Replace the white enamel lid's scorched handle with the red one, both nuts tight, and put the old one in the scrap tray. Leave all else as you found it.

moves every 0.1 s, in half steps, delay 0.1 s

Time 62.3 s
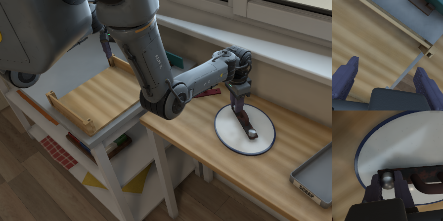C542 R535709468500600500552500415023e481628399 L430671515500600500593500463094e370627448

R499502498500390500500
R501502498500388500500
R501500498500388500500
R500500500500390500500e547490491
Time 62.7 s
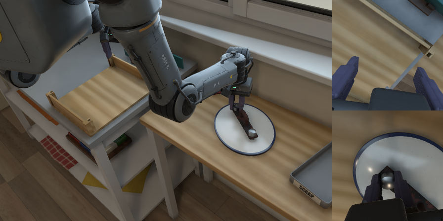C542 R535709468500600500599500483023e488628397 L430671515500600500593500463094e370627448

R500500500500388500500
R502500499500388500500
R502500499500390500500
R502500499500390500500
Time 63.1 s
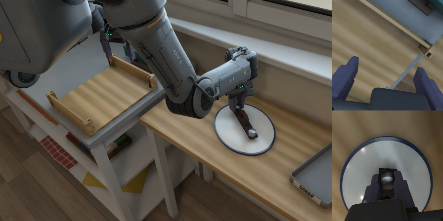C542 R535709468500600500578500562023e500624396 L430671515500600500593500463094e370627448

R501500498500396500510
R501500498500436500509
R499500498500478500500
hold
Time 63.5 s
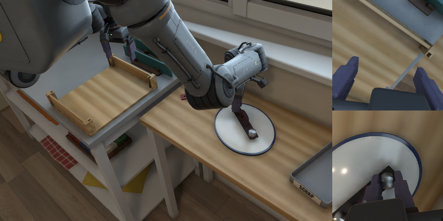C542 R535709468500600500529500596023e507621396 L430671515500600500593500463094e370627448

hold
hold
R500500500500508500500
R500500500500548500500
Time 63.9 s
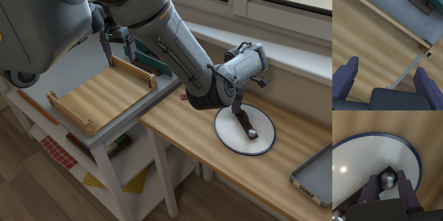C542 R535709468500600500529500596032e507621396 L430671515500600500593500463094e370627448

R500500500500590500500e450522499
R500500500500608500500
R498500501500612500500
R500500500499612498500
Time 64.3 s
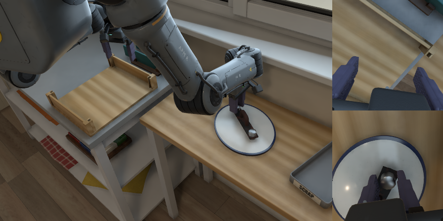C542 R535709468500600500583500556032e496626396 L430671515500600500593500463094e370627448

R500500500499612498500
R500502500500612500500
R500500500500610500500
R502498499500610500500
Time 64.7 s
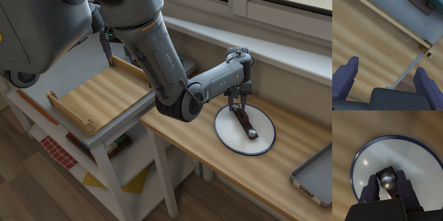C542 R535709468500600500596501472032e486628397 L430671515500600500593500463094e370627448

R500500500499612498500
R500502500498612499500
R501500502500610500500
R502498501500610500500
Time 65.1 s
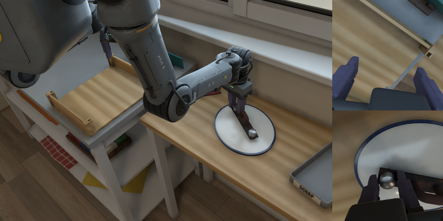C542 R535709468500600500541500409032e479629401 L430671515500600500593500463094e370627448

R500500500499610498500
R500500500499610498500
R500500500500610500500
R500500500500610500500
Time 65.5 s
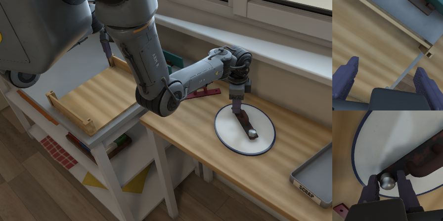C542 R535709468500600501457500410032e475628407 L430671515500600500593500463094e370627448

R500500500498602501468
R500500500498562501500
R500500500499520498500
hold
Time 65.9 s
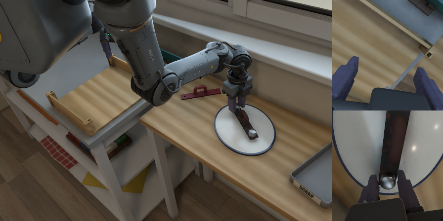C542 R535709468500600501413500450032e473626413 L430671515500600500593500463094e370627448

R500500500
hold
hold
hold
R500500500500452500500
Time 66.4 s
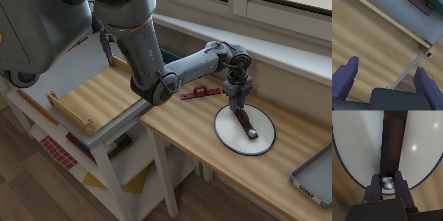C542 R535709468500600500413500450023e473626413 L430671515500600500593500463094e370627448

R500500500498404501500
R502500499498390501500
R502500499500388500500
R499500498501386502500
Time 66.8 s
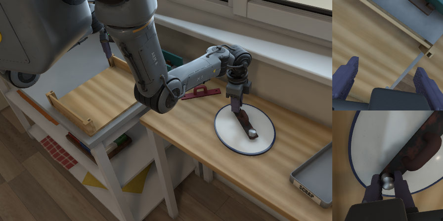C542 R535709468500600500474500403023e476628405 L430671515500600500593500463094e370627448

R499500498500386500500
R499500498500388500500
R502500499500388500500
R502500499500386500500
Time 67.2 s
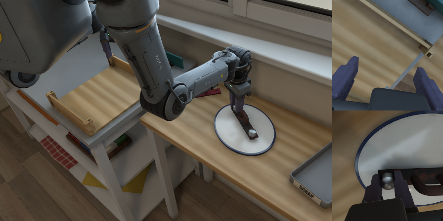C542 R535709468500600500557500418023e481629399 L430671515500600500593500463094e370627448

R502500499500386500500
R501500498500388500500
R501500498500388500500
R502500499500386500500
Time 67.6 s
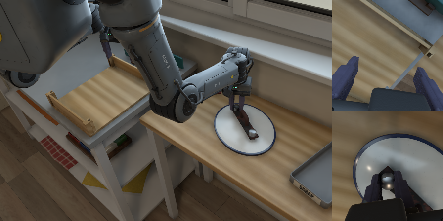C542 R535709468500600500600500490023e487628396 L430671515500600500593500463094e370627448

R502500499500386500500e555486495
R502500499500388500500
R502500499500388500500
R502500499500386500500
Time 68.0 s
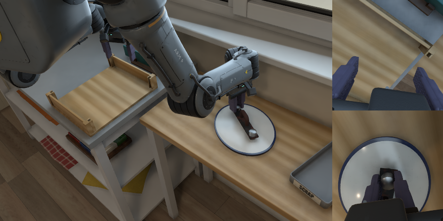C542 R535708468500600500572500570023e499624396 L430671515500600500593500463094e370627448

R502500499500394500510
R502500499500436500509
R502500499500478500500
R500500500
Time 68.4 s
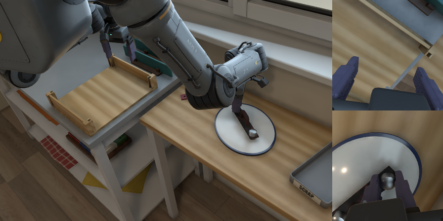C542 R535708468500600500529500596033e507621396 L430671515500600500593500463094e370627448

R498500501500508500500
R499498502500548500500
R501500502500590500500e450522499
R499502498500608500500
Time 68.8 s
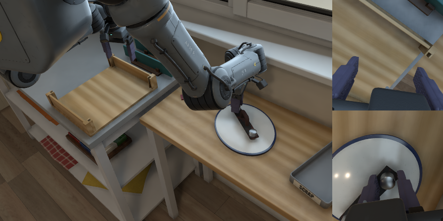C542 R535708468500600500561500580032e502624396 L431671515500600500593500463094e370627448

R498500499500612500500
R502500499499612498500
R502500499499612498500
R499500498500612500500
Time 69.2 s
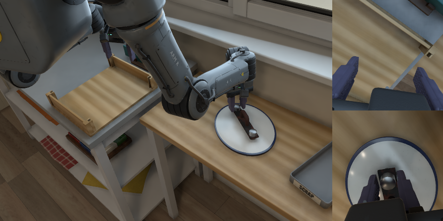C542 R535708468500600500600500505032e490627396 L430671515500600500593500463094e370627448

R498500501500610500500
R501500502499610498500
R501500502499610498500
R500500500498610501500
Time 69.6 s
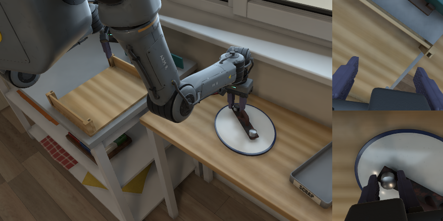C542 R535708468500600500568500427032e482628398 L430671515500600500593500463094e370627448

R500500500500612500500
R502500501499612498500
R500500500499610498500
R500500500500610500500
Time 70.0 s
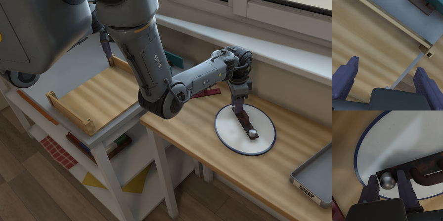C542 R535708468500600500488500401032e477628403 L430671515500600500593500463094e370627448

R500500500500610500500
R501500502498610499500
R500500500498602501468
R500500500500562500500
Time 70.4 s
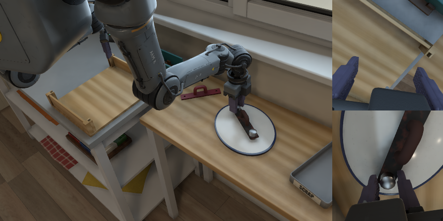C542 R535709468499600500418500443032e474626412 L430671515500600500593500463094e370627448

R500500500499520498500
R501500498
hold
hold
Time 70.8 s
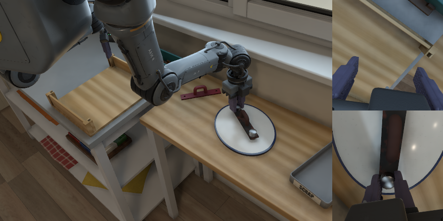C542 R535708468500600500413500450023e473626413 L430671515500600500593500463094e370627448

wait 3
R502500499500452500500
R502500499500404500500
R499500498500390500500
R499500498500386500500
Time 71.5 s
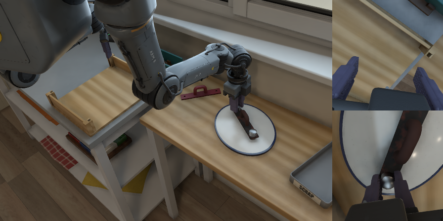C542 R535708468500600500445500417023e475628406 L430671515500600500593500463094e370627448

R500500500500386500500
R500500500500386500500
R500500500500386500500
R500500500500388500500
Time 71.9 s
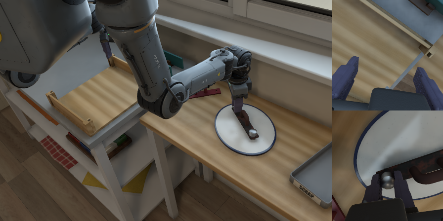C542 R535708468500600500528500404023e479629400 L430671515500600500593500463094e370627448

R500498500500388500500
R500498500500386500500
R501498502500386500500
R501498502500388500500
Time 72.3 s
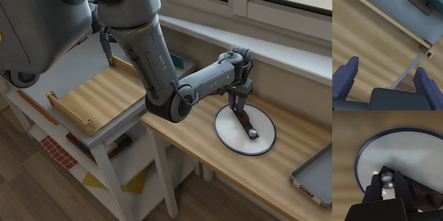C542 R535708468500600500591500460023e485628397 L430671515500600500593500463094e370627448

R501498502500388500500e548490493
R501498502500388500500
R502498501500386500500
R500498500500386500500
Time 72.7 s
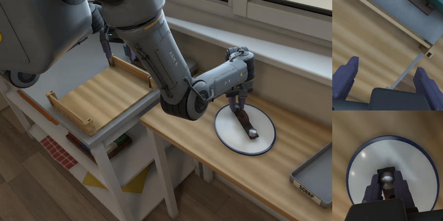C542 R535708468500600500590500543023e496625396 L430671515500600500593500463094e370627448

R500498500500388500500
R502498499500396500510
R502498499500434500509
hold
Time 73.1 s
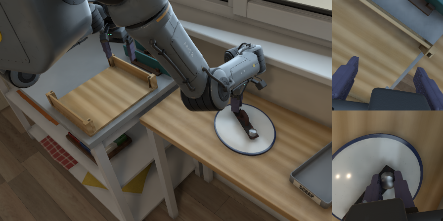C542 R535708468500600500532500595023e507621396 L430671515500600500593500463094e370627448

hold
hold
hold
R498502501500508500500
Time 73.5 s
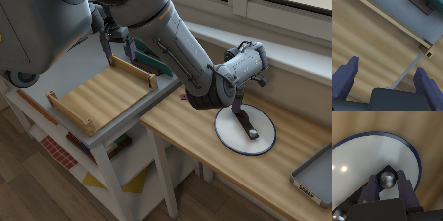C542 R535708468500600500529500596032e507621396 L430671515500600500593500463094e370627448

R498502501500548500500
R500500500500590500500e450522499
R500500500500608500500
R498500501500612500500
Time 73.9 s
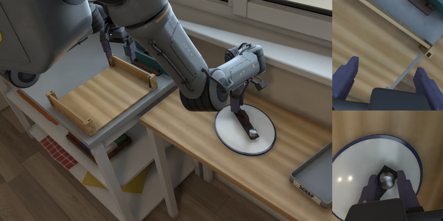C542 R535708468500600500569500573032e498625396 L430671515500600500593500463094e370627448

R500500500500612500500
R502500499499612498500
R499500498498612499500
R500500500500610500500
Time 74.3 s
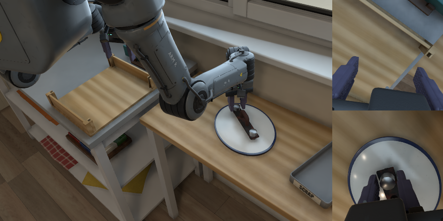C542 R535708468500600500600500493032e488628397 L430671515500600500593500463094e370627448

R501500502499610498500
R500500500499610498500
R500500500499610498500
R500500500500610500500
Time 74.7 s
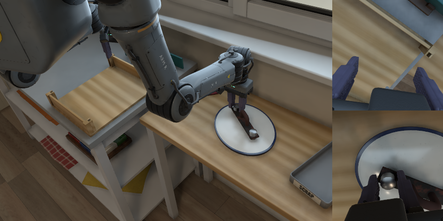C542 R535708468500600500560500420032e481629399 L430671515500600500593500463094e370627448

R501498502500610500500
R501500502499610498500
R500500500498610499500
R501500498498612501500
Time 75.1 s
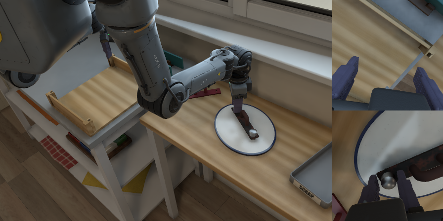C542 R535708468500600500478500403032e476628405 L430671515500600500593500463094e370627448

R502500499500610500500
R500500500499602498468
R498500501498562499500
R500500500498520501500
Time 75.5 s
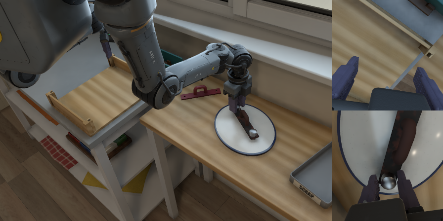C542 R535708468500600500415500447032e473626412 L430671515500600500593500463094e370627448

hold
R502500499500500500500
hold
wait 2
R502500499500452500500
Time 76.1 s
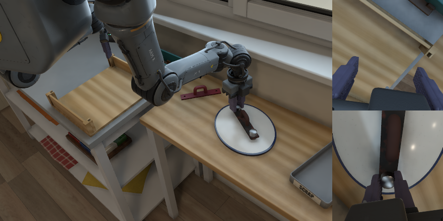C542 R535708468499600500413499450023e474626412 L430671515500600500593500463094e370627448

R502500499499404498500
R501500498500388500500
R502500499502386499500
R500500500502386499500
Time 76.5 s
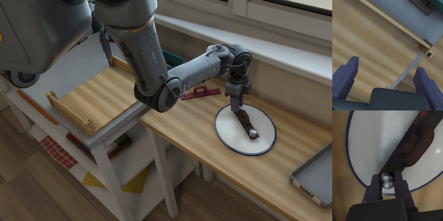C542 R535708468500600500464500407023e477628404 L430671515500600500593500463094e370627448

R500500500500386500500
R500500500500386500500
R500500500500388500500
R500500500500386500500
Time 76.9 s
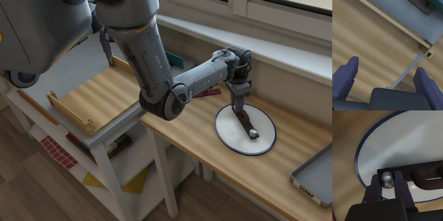C542 R535708468500600500548500412023e481629399 L430671515500600500593500463094e370627448

R501500502500386500500
R501500502500388500500
R501500502500386500500
R500500500500386500500e548490493
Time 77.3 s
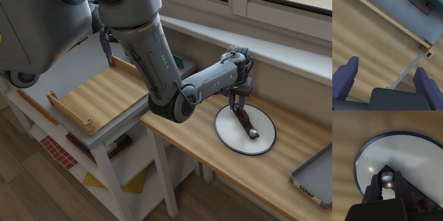C542 R535708468500600500598500479023e488628396 L430671515500600500593500463094e370627448

R500500500500386500500
R500500500500388500500
R500500500500388500500
R500502500500386500500
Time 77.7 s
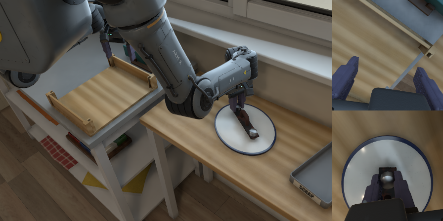C542 R535708468500600500579500561023e500624395 L430671515500600500593500463094e370627448

R500502500500394500510
R499502498500434500509
hold
R498502499
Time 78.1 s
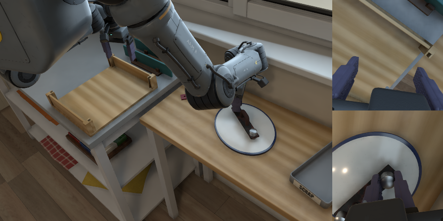C542 R535708468500600500529500596023e508621396 L430671515500600500593500463094e370627448

hold
hold
R501498502500508500500
R500500500500548500500
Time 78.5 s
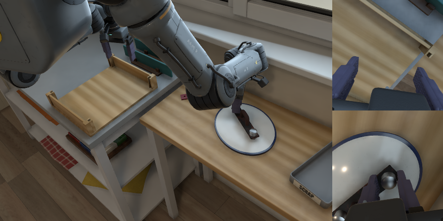C542 R535708468500600500530500595032e507621396 L430671515500600500593500463094e370627448

R498500501500590500500e450522499
R498502501500608500500
R500500500500612500500
R502500499500612500500
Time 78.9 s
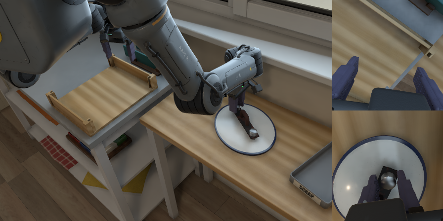C542 R535708468500600500583500556032e496626396 L430671515500600500593500463094e370627448

R500500500499610498500
R500500500499610498500
R500500500500612500500
R500500500500612500500
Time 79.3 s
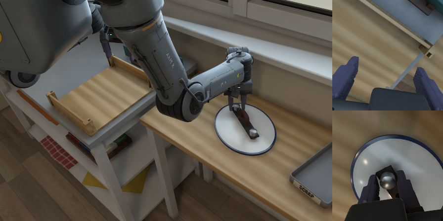C542 R535708468500600500596500472032e486628397 L430671515500600500593500463094e370627448

R501500502499610498500
R500500500499610498500
R500498500500610500500
R500498500500610500500
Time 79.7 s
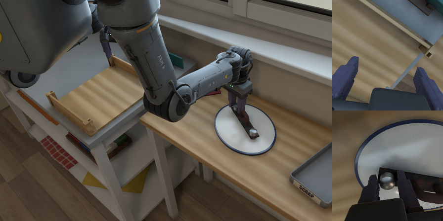C542 R535708467500600500541500409032e479629400 L430671515500600500593500463094e370627448

R501500502499610498500
R501500502498610499500
R500500500498612501500
R500500500500612500500
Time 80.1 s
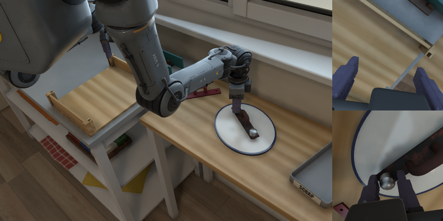C542 R535708468500600500457500410032e476628407 L430671515500600500593500463094e370627448

R500500500499604498468
R500500500498562499500
hold
hold
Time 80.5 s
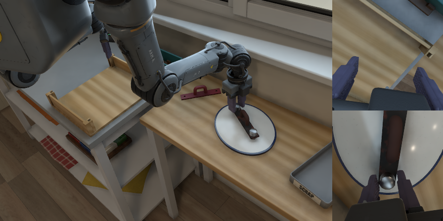C542 R535708468500600500413500451032e474626412 L430671515500600500593500463094e370627448

hold
hold
hold
hold
R500500500502452499500
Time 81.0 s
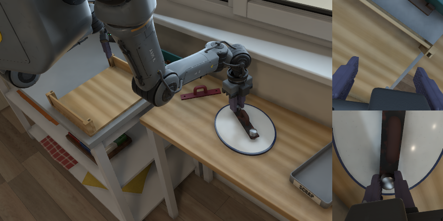C542 R535708468500600499413500450023e474626412 L430671515500600500593500463094e370627448

R500500500502402499500
R500500500500386500500
R500500500500384500500
R500500500500386500500
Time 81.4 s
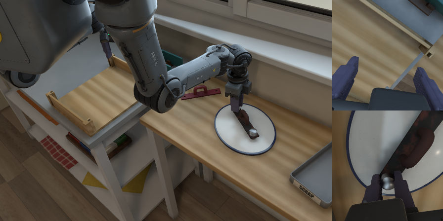C542 R535708468500600500466500406023e477628404 L430671515500600500593500463094e370627448

R501500498500386500500
R501500498500384500500
R501500498500384500500
R501500498500384500500
